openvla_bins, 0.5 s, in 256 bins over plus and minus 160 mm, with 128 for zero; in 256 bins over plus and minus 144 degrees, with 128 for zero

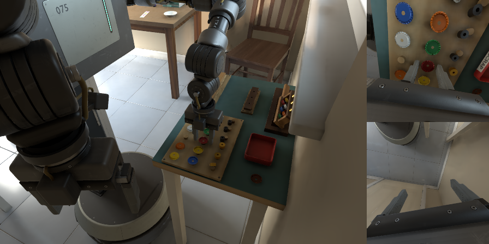R -133 124 347, 5 75 66, 100 -3 -4, 110. L 68 56 784, 5 75 66, 91 24 -34, 43. Camera 588, -5 -75 -66

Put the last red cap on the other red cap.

128 128 128 128 128 128 255 128 128 128 128 128 128 0
